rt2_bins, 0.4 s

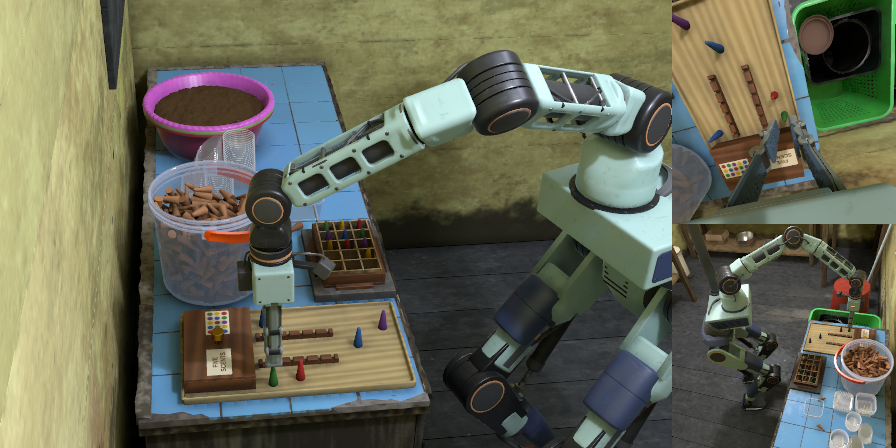R 632 -84 81, -1 0 -100, 37 93 -1, 20. Base. Camera 1174 1014 1109, -43 -72 -54, -87 49 3

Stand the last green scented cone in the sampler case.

0 129 129 125 128 128 128 218 128 128 128
